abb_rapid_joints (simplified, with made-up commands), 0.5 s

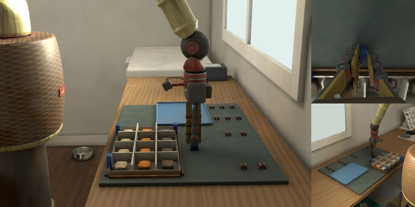R joints 15 45 40 66 0 29 -20, 637 -159 49, 0 0 -100, 9 -100 0, 12. Torso joints 423. Camera 583 -1283 487, -5 96 -28, 100 5 -2
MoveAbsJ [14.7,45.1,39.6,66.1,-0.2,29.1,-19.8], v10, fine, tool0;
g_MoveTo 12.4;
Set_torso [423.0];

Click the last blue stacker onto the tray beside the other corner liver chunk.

MoveAbsJ [14.7,42.3,39.4,67.9,-0.2,30.3,-21.3], v50, fine, tool0;
g_MoveTo 0.1;
